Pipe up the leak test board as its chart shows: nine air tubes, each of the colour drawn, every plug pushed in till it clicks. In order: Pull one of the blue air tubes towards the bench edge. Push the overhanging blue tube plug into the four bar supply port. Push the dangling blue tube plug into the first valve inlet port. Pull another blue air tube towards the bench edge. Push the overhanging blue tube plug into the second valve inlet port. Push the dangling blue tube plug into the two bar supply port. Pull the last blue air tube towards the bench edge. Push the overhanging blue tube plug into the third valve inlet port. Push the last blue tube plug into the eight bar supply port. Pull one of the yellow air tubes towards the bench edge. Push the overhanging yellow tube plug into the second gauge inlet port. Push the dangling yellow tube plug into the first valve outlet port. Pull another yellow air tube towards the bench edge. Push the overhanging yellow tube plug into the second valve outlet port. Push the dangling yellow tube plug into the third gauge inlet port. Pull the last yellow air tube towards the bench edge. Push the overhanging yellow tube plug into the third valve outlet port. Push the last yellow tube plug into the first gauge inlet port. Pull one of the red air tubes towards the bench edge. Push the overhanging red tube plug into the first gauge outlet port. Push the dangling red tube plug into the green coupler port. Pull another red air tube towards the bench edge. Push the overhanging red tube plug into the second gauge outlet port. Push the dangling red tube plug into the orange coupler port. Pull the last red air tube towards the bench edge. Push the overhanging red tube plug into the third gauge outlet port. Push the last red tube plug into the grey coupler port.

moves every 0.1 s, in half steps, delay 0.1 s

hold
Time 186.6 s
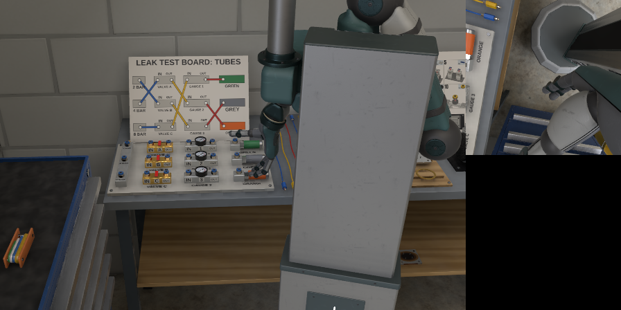C531 R507691573424554535548584475096t515488623i524605624m506606625e613653526

hold
Ri501500500
Ri502500500m501500500
Rm502500500
Rm502500500
hold
Ri501500500
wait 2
B500500502
B500500507
B500500514
B500500522
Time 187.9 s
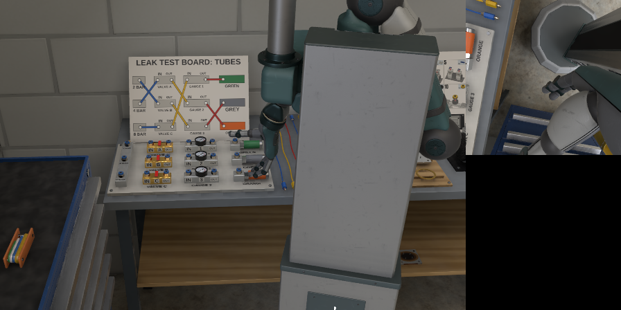C531 R506691572423554534548584475096t515488623i524605624m506606625e613653526

B500500529
B500500537
B500500543
B500500550
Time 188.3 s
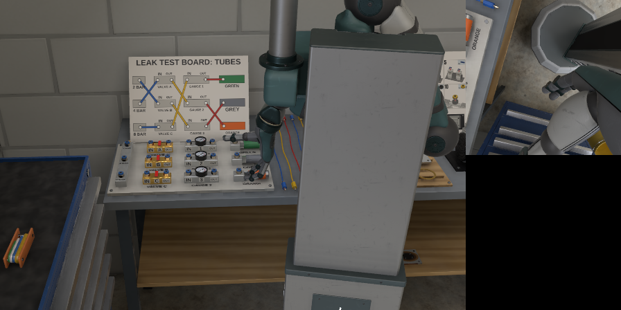C531 R503691567421554528550584479096t515488623i524605624m506606625e613653529

B500500555
B500500561
R499500497 B500500566
B500500572
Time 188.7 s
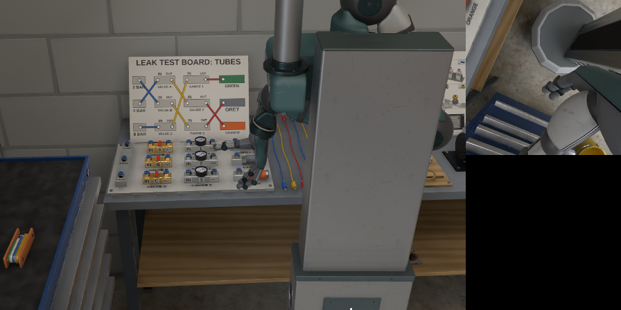C531 R497691556417554515553584488096t515488623i524605624m506606625e612653536

B500500576
B500500579
B500500582
B500500585
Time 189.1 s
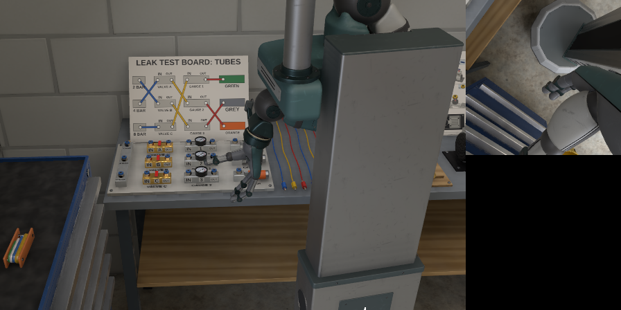C531 R493691539416554496554584499096t515488623i524605624m506606625e609653545

B500500588
B500500589
B500500590
B500500590
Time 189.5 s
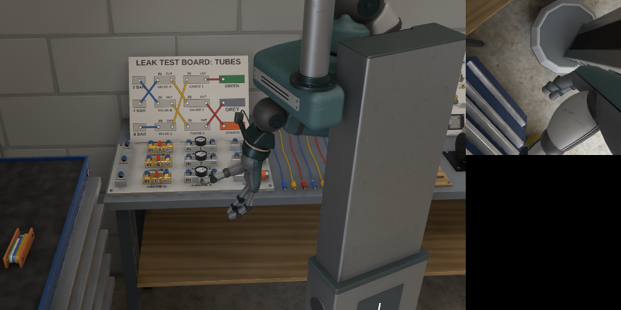C531 R493691518420554473552584515096t515488623i524605624m506606625e602653557

B500500590
B500500588
B500500587
B500500585
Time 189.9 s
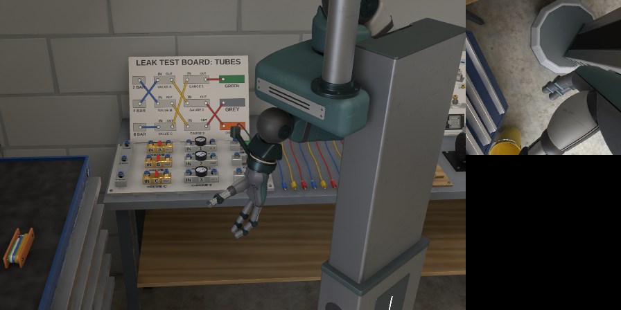C531 R497691501428554456548584526096t515488623i524605624m506606625e596653562

B500500582
B500500578
B500500574
B500500570
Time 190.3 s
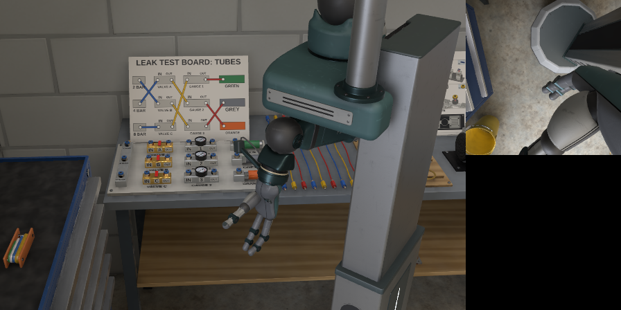C531 R505691485440554441541584536096t515488623i524605624m506606625e587653568

B500500564
B500500559
B500500553
B500500547
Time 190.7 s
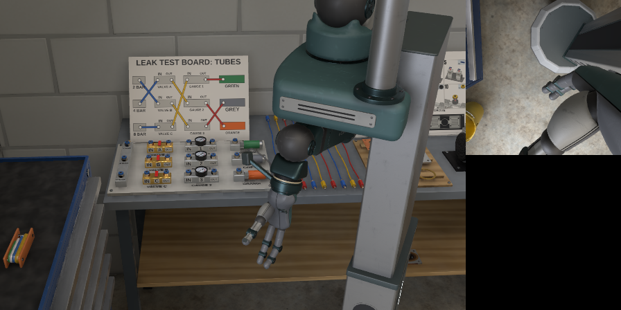C531 R514691474453554430533584543096t515488623i524605624m506606625e577653571

B500500540
R499500502 B500500534
B500500527
B500500519
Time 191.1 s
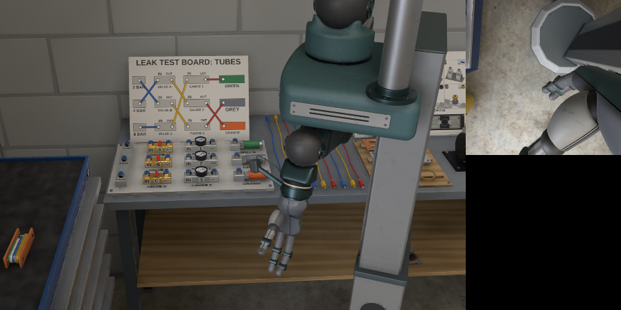C531 R520691468460554426528584546096t515488623i524605624m506606625e573653572

B500500511
B499500506
B492500507
R500500500 B481500514
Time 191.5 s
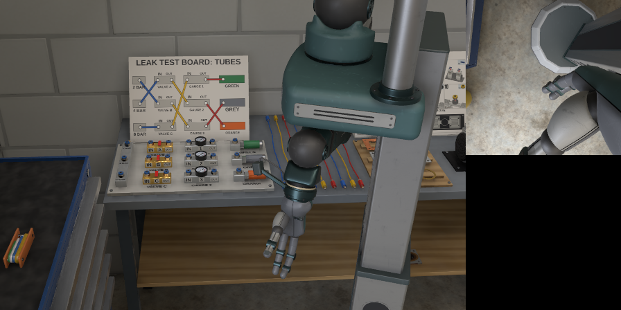C531 R521691467462554425527584547096t515488623i524605624m506606625e572653572

B467499524
B455499534
B445498541
B438497547
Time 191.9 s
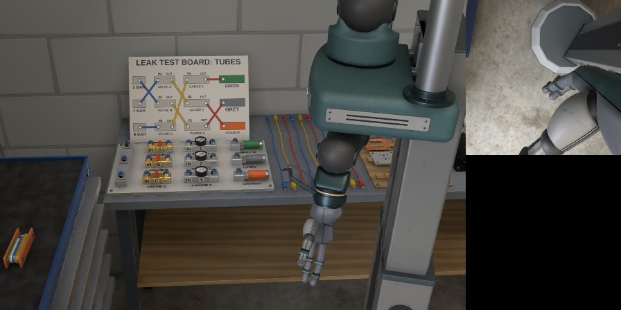C531 R540692461468554422523584549096t515488623i524605624m506606625e581653569

B434497550
R503498499 B433497549
B435497548
B441497545
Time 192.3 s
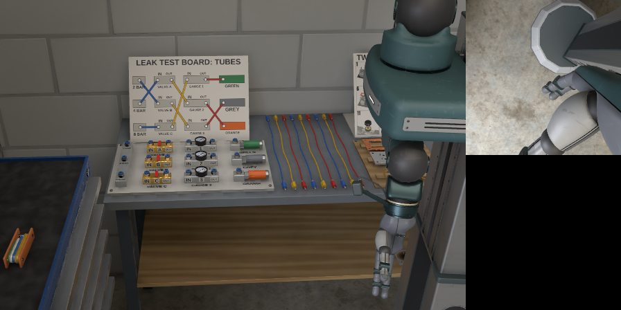C531 R581691451481554418515584552096t515488623i524605624m506606625e606653564

B449498538
B459499529
B472499520
R497502501 B486500511
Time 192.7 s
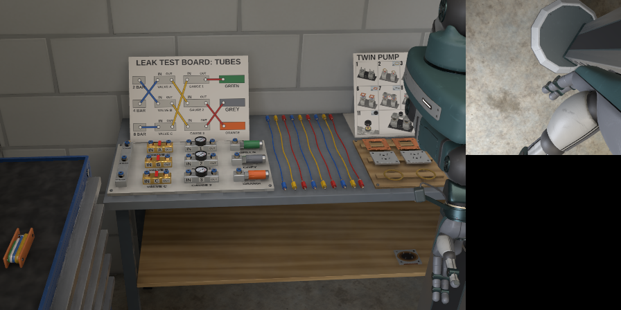C531 R605691449488554417510584553096t515488623i524605624m506606625e619653564

R495502502
hold
hold
hold
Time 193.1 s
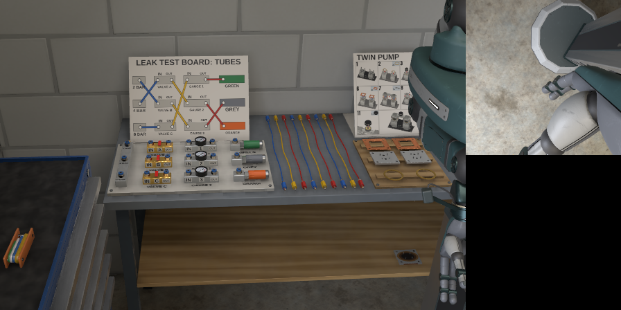C531 R605692449489554417510584553096t515488623i524605624m506606625e620653564

hold
hold
hold
R501502503
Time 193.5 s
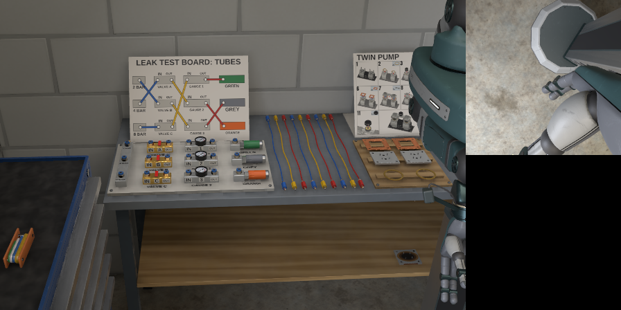C531 R606692449489554417510584553096t515488623i524605624m506606625e620653564

R502504505
R501506510
R500506512
R501506510
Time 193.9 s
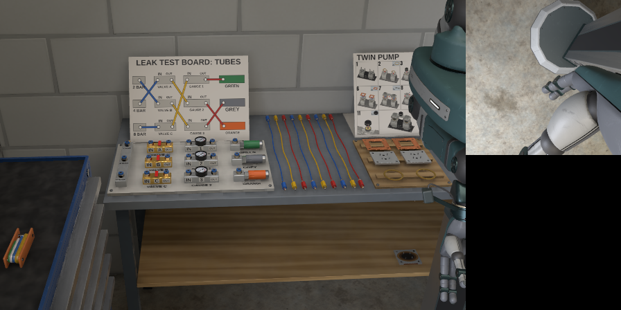C531 R606693450489554417510584553096t515488623i524605624m506606625e620651566

R500506509
R501506507
R501504507
R500502504
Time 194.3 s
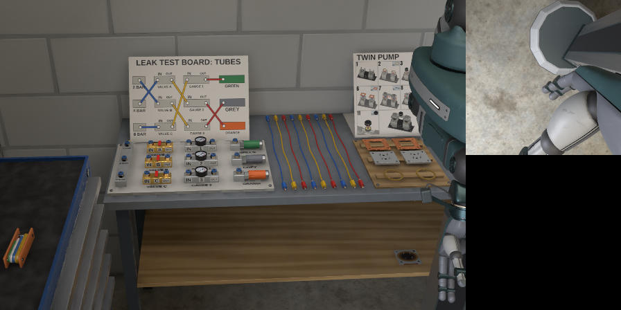C531 R606694452489554417510584553096t515488623i524605624m506606625e620650568

R501502503
hold
hold
R499500502
hold
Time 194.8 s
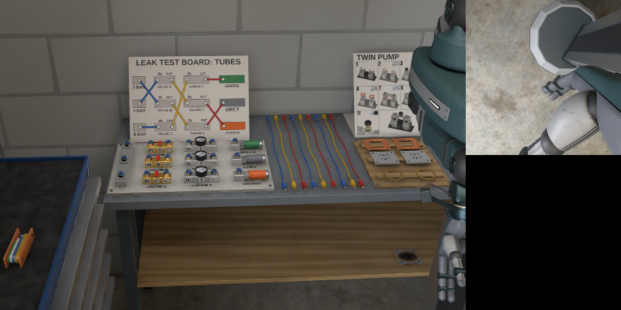C531 R606694452489554417510584553096t515488623i524605624m506606625e621650568

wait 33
R501502503t500501500i500499500m500499500
R503508511497498501500t500511501i500485501m500488500
R508516523492494502500t500512501i500485501
R514524537489490503500t500515501i500487500m500488500
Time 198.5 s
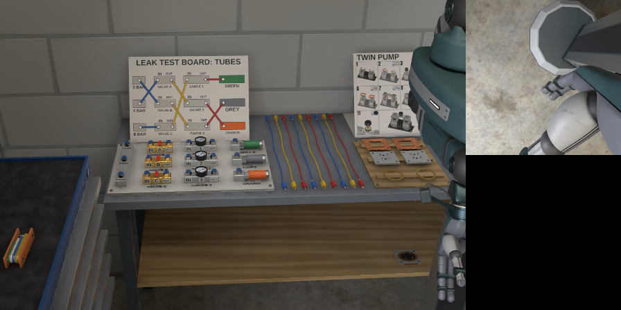C531 R606695453489554416510584553096t515491624i524601625m506603625e621649570

R517530548489488503500t500513500i500489500m500488500
R521536562489486503500t500513500i500488500m500488500
R523540574489484503500t500512500i500488500m500488500
R523542590491482504500t500512500i500488500m500488500
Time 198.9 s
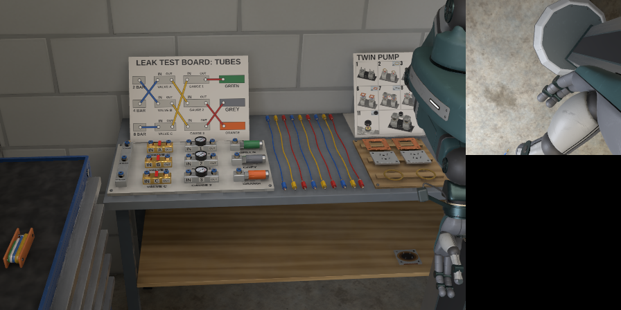C531 R610700462495547412504588547062t515508624i524583625m506587625e619638582

R520542600494482503500t500510500i500488500m500488500
R516540607495482502500t500509500i500495500m500488500
R511536609496482503500t500508500i500495500m500495500
R505530610498484504500t500503500m500495500
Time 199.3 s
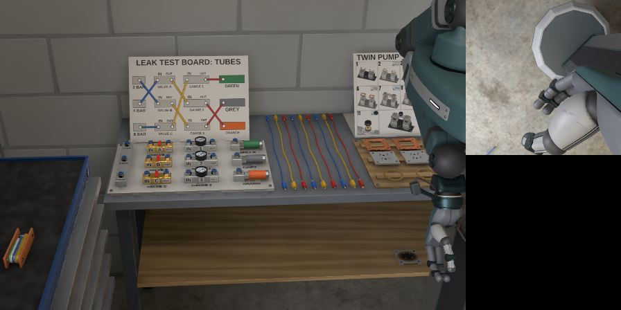C531 R615710485506542409495591542033t515522625i524570625m506570626e612615598

R500524612501484503500t500503500
R497518613501486503500t500504499i500497499m500496499
R492514614502486501500t500501500i500499500m500499500
R488510612504486502500i500501500
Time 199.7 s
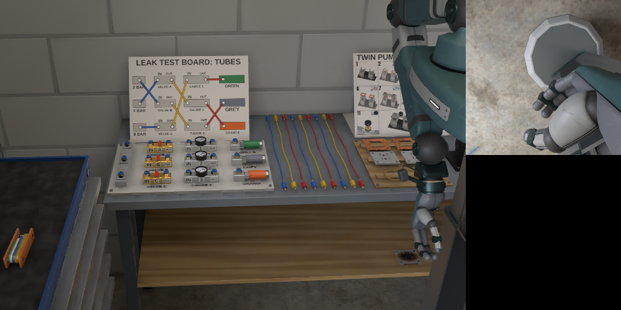C531 R615714505514542410490591541026t515526624i524567625m506567625e608603602

R484506612504486502500t500499500i500501500
R479500612504488502500
R478494611505488503500
R474488609505488503500
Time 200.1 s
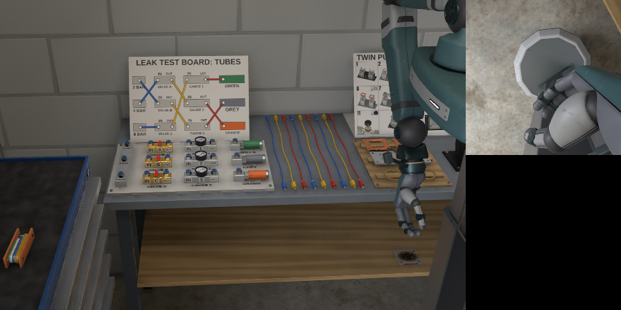C531 R611715531523545413484589542026t515526624i524567625m506567625e600585604

R471484610505488503500
R468480608505488503500
R467476605505488503500
R464470603505490503500
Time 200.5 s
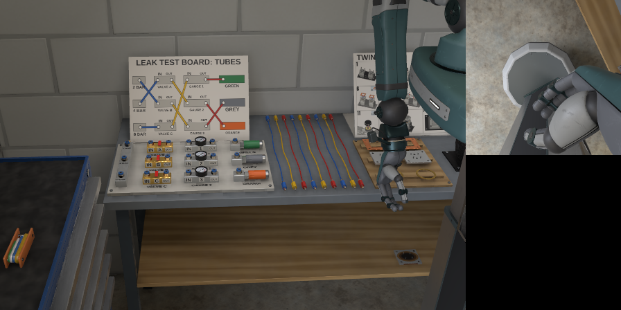C531 R605712553529549417478587544026t515526624i524567625m506567625e595573603

R461466600507490504500
R459460599507490504500
R458456596507490504500
R456452592507490504500
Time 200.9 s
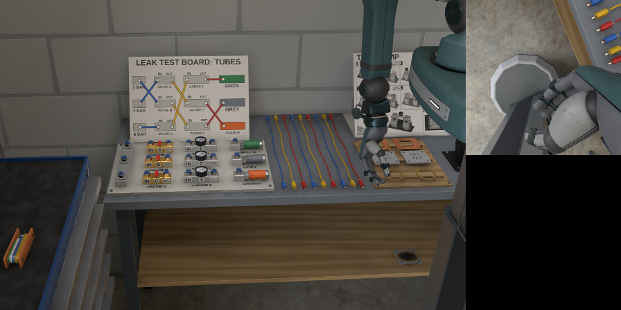C531 R597704574534553422473585546026t515526624i524567625m506567625e592563600

R455448589507490504500
R452444588507490504500
R452440583507490504500
R452436579507490504500
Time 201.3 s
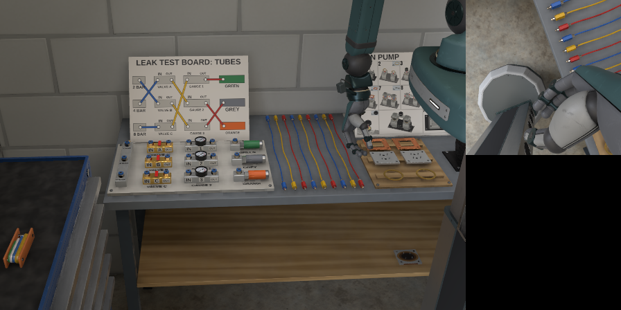C531 R589695591537558427468582548026t515526624i524567625m506567625e589556597

R450432578507490504500
R450430573507492504500
R451426569507492504500
R451422564509492505500
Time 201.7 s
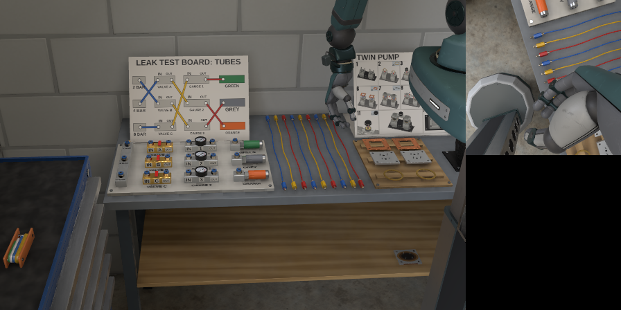C531 R578680608541563434462578550026t515526624i524567625m506567625e586545592

R450418561509490505500
R447416558509490505500
R448412553507492504500
R450410550507492504500
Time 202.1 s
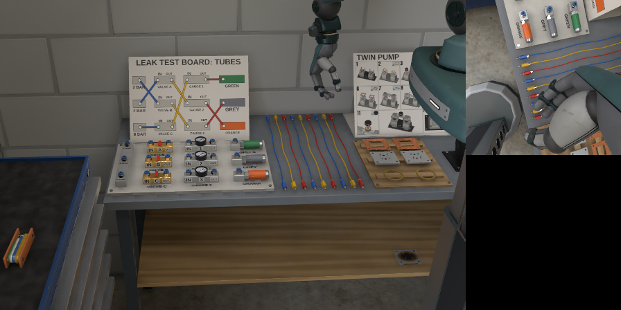C531 R567663621543568441456573552026t515526624i524567625m506567625e585537587

R452408546509492505500
R453406540509492505500
R453402536509492505500
R453400531509490505500
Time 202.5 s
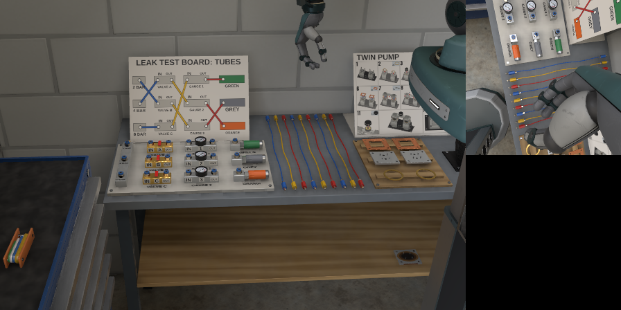C531 R558646630544573447451569554026t515526624i524567625m506567625e584532583

R455398528509492505500
R458398522509492505500
R460400519509492505500
R470418513507494504500
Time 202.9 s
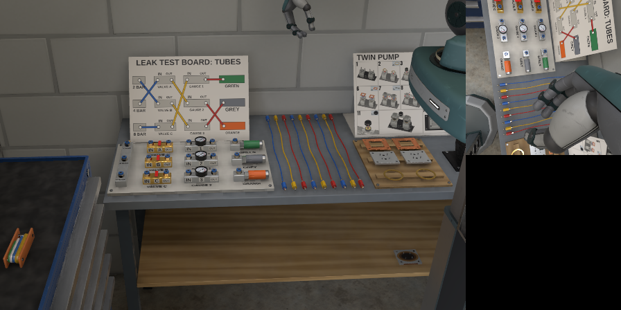C531 R549626636544577454445563555026t515526624i524567625m506567625e584526578

R480440507504496502500
R491468504502498501500
hold
hold
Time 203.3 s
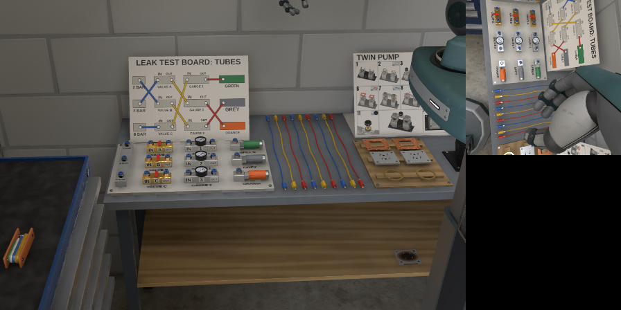C531 R544612638544580459442560555026t515526624i524567625m506567625e584523575

hold
hold
R500504500
R500512500e500512500
R500520500e500522500
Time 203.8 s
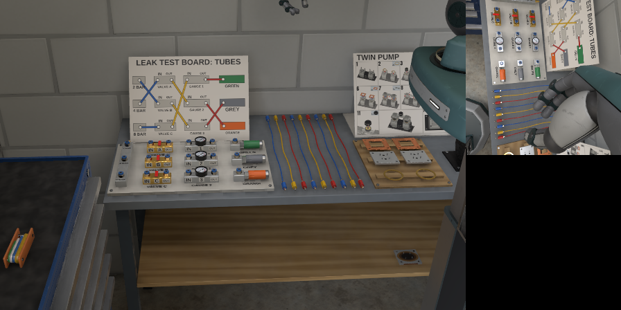C531 R544613638544580459442560555026t515526624i524567625m506567625e584523575

R501528498e501530498
R500534500e500534500
R500542500e499540502
R500550500e499544502
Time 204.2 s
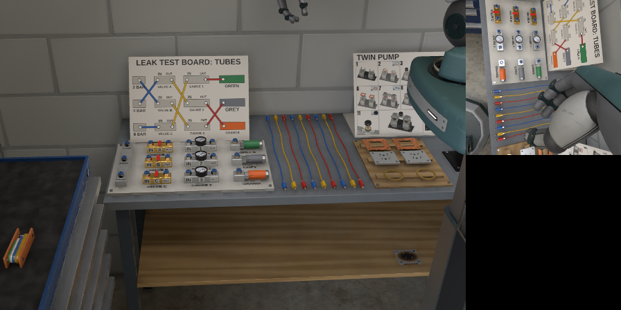C531 R544619638544580459442560555026t515526624i524567625m506567625e584528575

R500554500e499546502
R500548500e499544502
R500540500e500542500
R500540500e501542498
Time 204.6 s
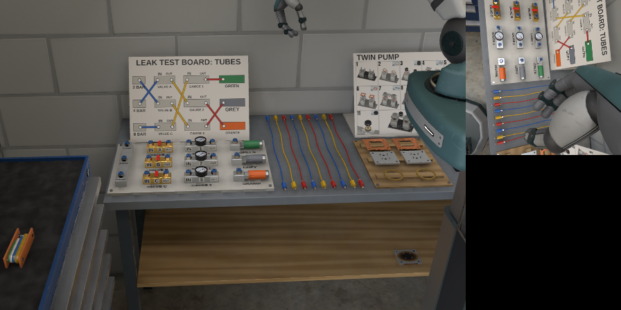C531 R544630638544580459442560555026t515526624i524567625m506567625e583537575

R501542498e500544500
R500544500e500544500
R500546500e500544500
R500544500e500544500
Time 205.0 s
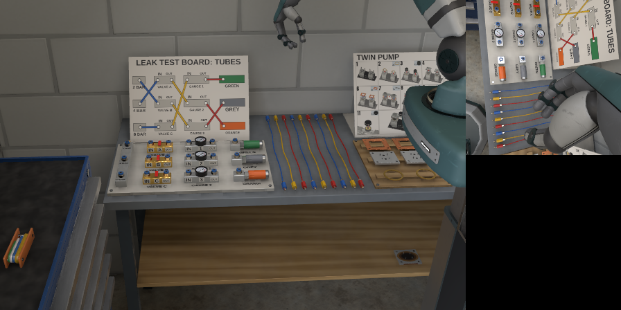C531 R544638638544580459442560555026t515526624i524567625m506567625e584546575

R500544500e500544500
R500542500e500542500
R500542500e500542500
R500540500e501542498
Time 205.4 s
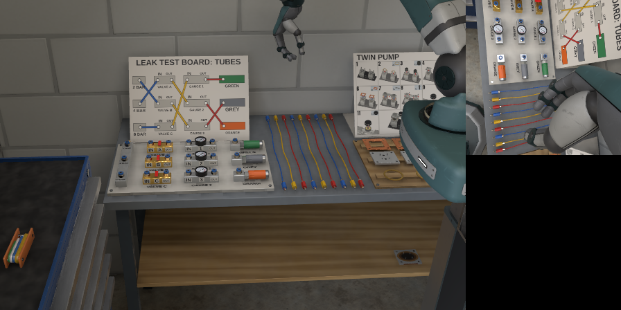C531 R544649638544580459442560555026t515526624i524567625m506567625e583557575

R500544500e500544500
R500544500e500544500
R501542498e500542500
R500540500e501542498
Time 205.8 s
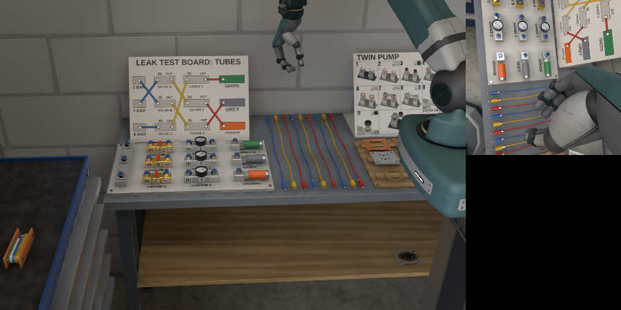C531 R544657638544580459442560555026t515526624i524567625m506567625e583564575

R500542500e500544500
R498542499e500544500
R498544499e500544500
R500544500e500544500
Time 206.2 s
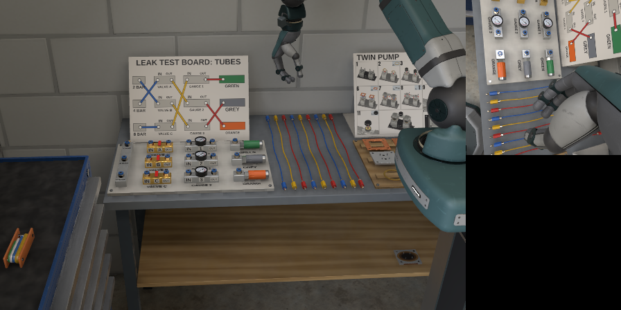C531 R544665638544580459442560555026t515526624i524567625m506567625e583573575

R500546500e500544500
R500544500e500542500
R500540500e500540500
R500538500e501540498
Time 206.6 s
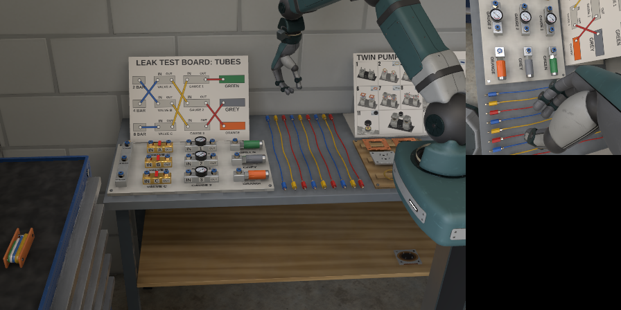C531 R544674638544580459442560555026t515526624i524567625m506567625e583582575

R500540500e501542498
R501544498e500544500
R500544500e500544500
R500542500e500544500
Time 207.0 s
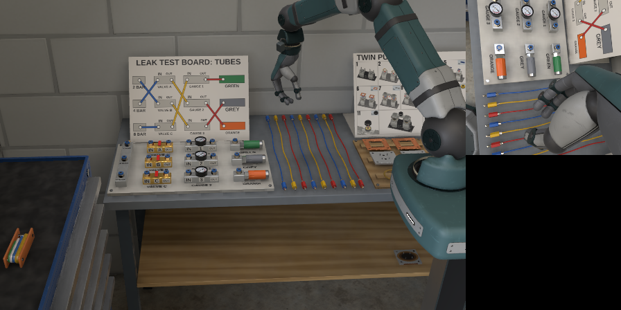C531 R544684638544580459442560555026t515526624i524567625m506567625e583593575

R500540500e500544500
R500536500e501542498
R500530500e502538496
R500522500e501526498
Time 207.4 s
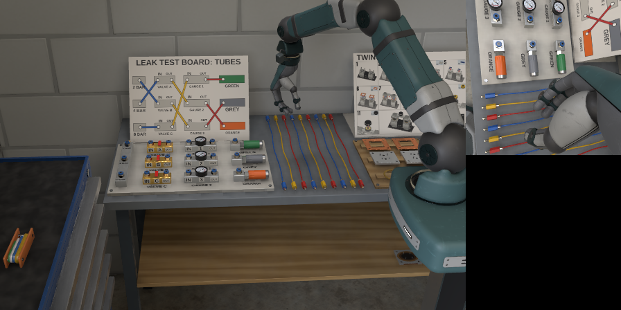C531 R544691638544580459442560555026t515526624i524567625m506567625e584600575

R500514500e500514500
hold
hold
hold
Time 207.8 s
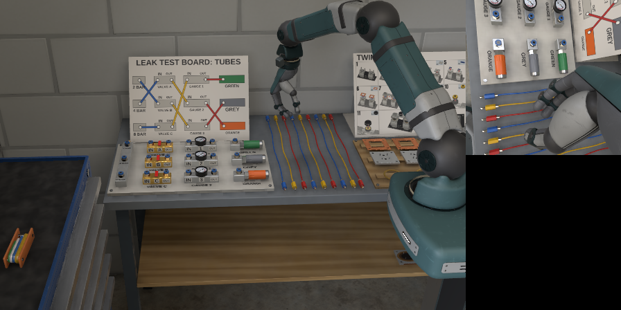C531 R544693638544580459442560555026t515526624i524567625m506567625e584603575

R501522498
R498548499
R496582498500498500500
R494604499
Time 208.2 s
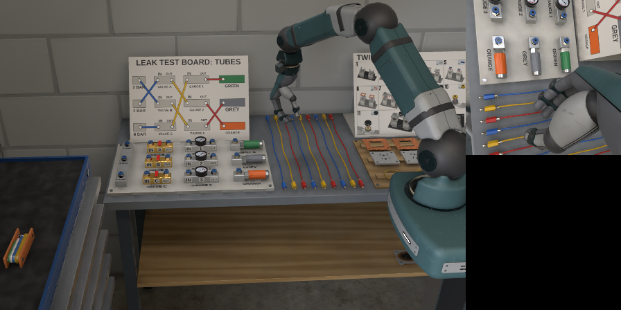C531 R544699638544580459442560555026t515526624i524567625m506567625e583605576

R493616496
R493616496
R494616499
R494612499500498500500
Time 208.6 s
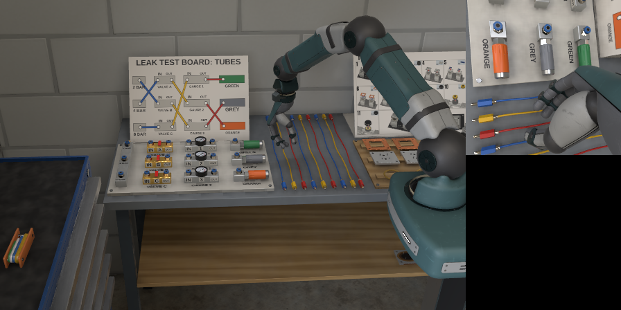C531 R543723637544580459442560554026t515526624i524567625m506567625e579614581

R496592498
R496566498
R498534499
hold
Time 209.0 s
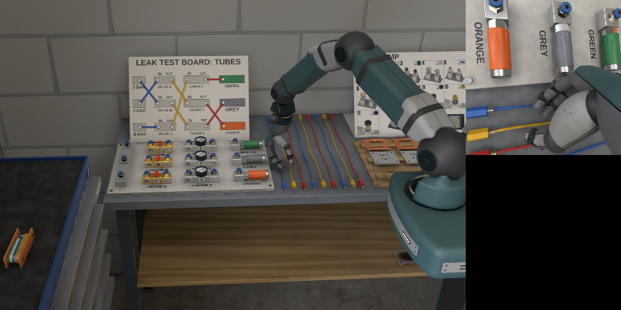C531 R542740637545579459441561553026t515526624i524567625m506567625e575625586

hold
hold
R500500500
R500504500
R500508500
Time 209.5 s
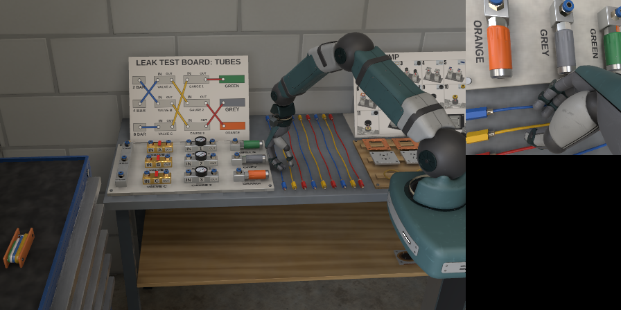C531 R542740637545580459441561554026t515526624i524567625m506567625e575626587

R500510500
R499510502
R499510502
R500512500
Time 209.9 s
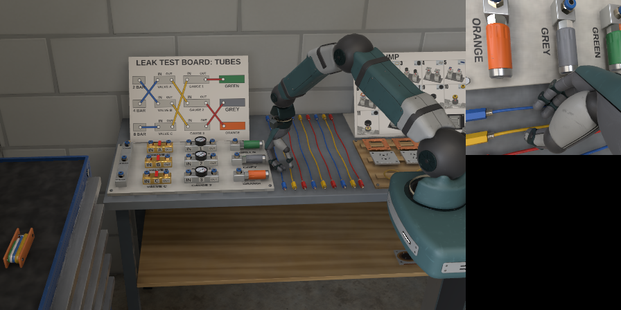C531 R542742637545580459441560554026t515526624i524567625m506566625e575627587

Rm501503500
R501498498i500502501m501504501
R501498498i500503501m501506501
Ri500503501
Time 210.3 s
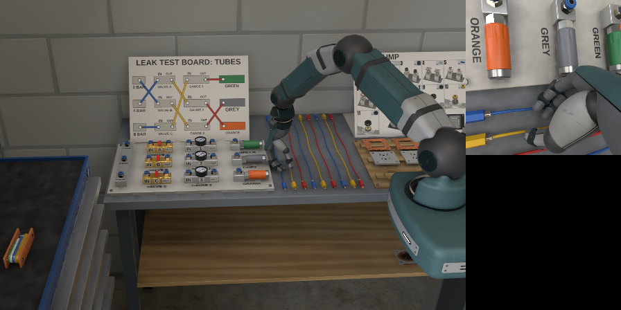C531 R542742637544580459441560554025t515526624i524566625m506565625e575627587

Rm500505501
hold
Rm500505502
R501502494
R503502479500500500500
